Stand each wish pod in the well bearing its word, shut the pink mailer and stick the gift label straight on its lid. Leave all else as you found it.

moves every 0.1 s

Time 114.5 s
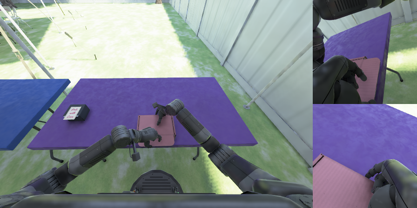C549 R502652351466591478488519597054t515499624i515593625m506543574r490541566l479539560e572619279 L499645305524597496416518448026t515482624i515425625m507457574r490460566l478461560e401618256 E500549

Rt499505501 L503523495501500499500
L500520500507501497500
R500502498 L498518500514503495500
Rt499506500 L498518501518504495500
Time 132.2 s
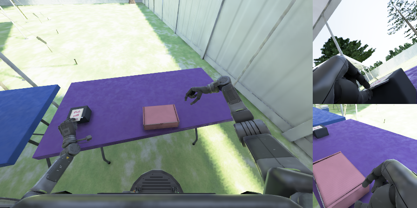C549 R555628369452578460434497575017t515524624i515570626m506543574r491540566l479539560e593594295 L361652347464551579528586457000t515461625i516444626m506457574r490460566l479461559e394615229 E500549

Lt501497499i501503499r500500499
Lt501493497i501508497m501500498r500500498l500499499
Lt502489495i502512494m501500497r500500497l501500497
Lt501487495i501510495m500500497r500500497l501499497
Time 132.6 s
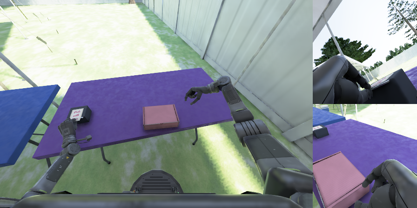C549 R555628369452578460434497575017t515524624i515570626m506543574r491540566l479539560e593594295 L361652347464550579528586458000t515460624i517447626m506457572r490460565l479461558e394615229 E500549

Lm500500497r500500497
L501500499500500500500t501490497m500500497r500500497l501500498e493495502
Lm500500497r500500497l500500498e485488504
Lm500500497r500500497l500500498e480483507
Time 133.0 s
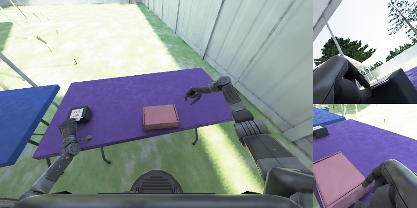C549 R555628369452578460434497575017t515524624i515570626m506543574r491540566l479539560e593594295 L361652347464550579528586458000t515457624i516445625m506457568r490460561l479461555e392613230 E500549

Li502512495m500500497r500500497l500500498e480482509
Lt501492497m500500497l500499498e481482510
Le482482511
Lm500499498r500499498l500499498e483482513
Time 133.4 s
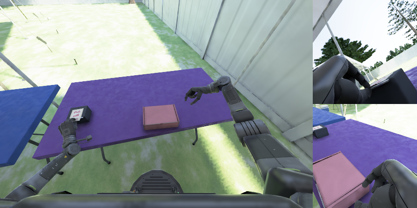C549 R555628369452578460434497575017t515524624i515570626m506543574r491540566l479539560e593594295 L361652346464550579528586458000t515457624i516445625m506457565r490460558l479460553e384606234 E500549

Le484482514
Le486483514
Li502512496m500499499r499499499l500499499e488484514
Le490485515
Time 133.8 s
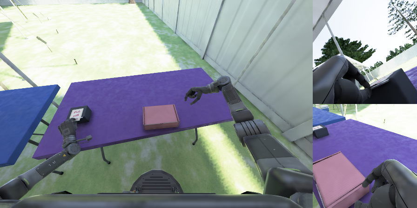C549 R555628369452578460434497575017t515524624i515570626m506543574r491540566l479539560e593594295 L361652346464550579528586458000t515457624i516445625m506455564r490459557l478459551e379600239 E500549

Le491485515
Lr500498500e492486515
Le493487515
L501497499e494488512
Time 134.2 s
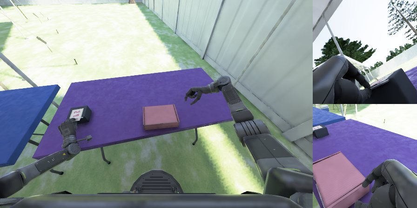C549 R555628369452578460434497575017t515524624i515570626m506543574r491540566l479539560e593594295 L361652346464550579528586458000t515458624i516445626m506455563r490457556l478458551e375594245 E500549

L501492499
L502483497
L503473493
L504463491
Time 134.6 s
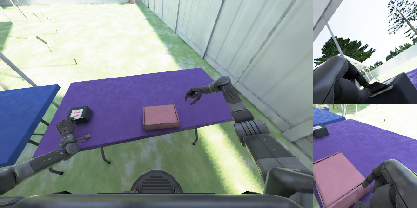C549 R555628369452578460434497575017t515524624i515570626m506543574r491540566l479539560e593594295 L362649346464550579528586458000t515457624i516447625m506455563r490457556l478458551e372588245 E500549

L504457492
L507454492
L511451492502501501500
L521455493503501501500
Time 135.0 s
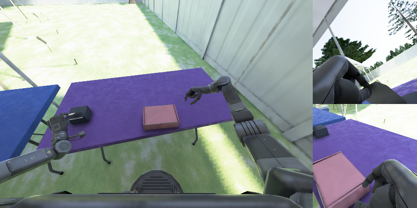C549 R555628369452578460434497575017t515524624i515570626m506543574r491540566l479539560e593594295 L364630342464550579528586458000t515457624i516447625m506455563r490457556l478458551e366574242 E500549

L537468497504501501500
L549483502504502500500
L556494505504502500500e508526508
L557499506504502501500
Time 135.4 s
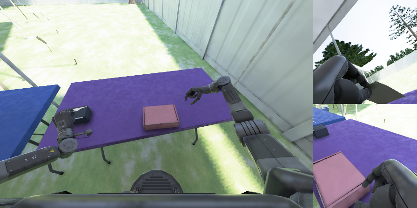C549 R555628369452578460434497575017t515524624i515570626m506543574r491540566l479539560e593594295 L381621343466546582527588462000t515457624i516447625m506455563r490457556l478458551e367575242 E500549

L558501506504502501500
L557501505504502501500
L557501505504502501500
L556501505504502501500e525538515
